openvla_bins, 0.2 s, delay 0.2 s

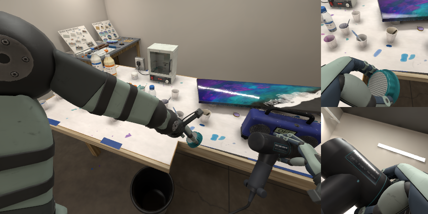R 405 140 466, -39 0 92, 22 -97 10, 59, tips 12 5 104, 20 82 106, 3 72 105, -12 68 104. L 123 117 511, 67 66 34, 16 31 -94, 49, tips 14 -12 105, 20 -74 107, 5 -73 105, -9 -36 47. Base. Head 18 40. Camera 1467, 0 -76 -64

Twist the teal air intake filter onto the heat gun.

128 128 128 128 128 128 139 128 128 128 128 128 128 128 128 128 128 128 128 143 123 111 117 131 103 108 127 128 128 128 128 128 128 128 128 128 127 127 128 128 128 128 128
